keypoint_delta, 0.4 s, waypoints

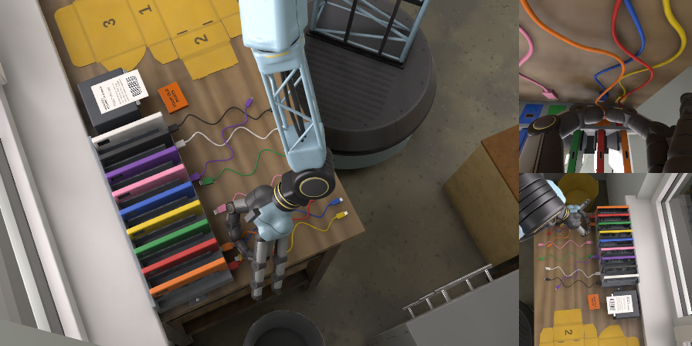R -45 1284 295, -54 77 -33, 48 -3 -87, 1, tips 0 -15 156, 30 122 159, 0 9 158, -30 122 160. Camera 2052, 0 94 34, 100 0 0

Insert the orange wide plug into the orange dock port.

R500500500498500504502499496t500500501i500502497m500504502r500504496
